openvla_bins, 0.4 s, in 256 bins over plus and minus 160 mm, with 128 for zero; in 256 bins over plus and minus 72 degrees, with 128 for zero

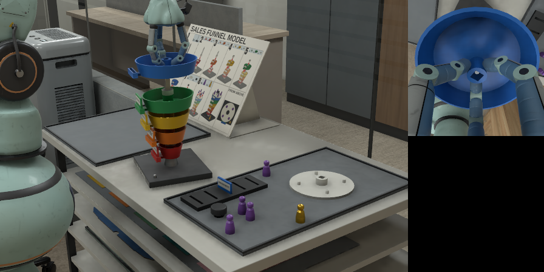R -91 -180 1435, 3 94 34, 41 30 -86, 19, tips 0 -16 146, 16 9 145, -16 9 146. Base. Camera 1389, -3 -94 -34

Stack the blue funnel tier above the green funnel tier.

129 153 137 128 128 128 31 128 128 128 128 128 128 128 128 128 128 128 128
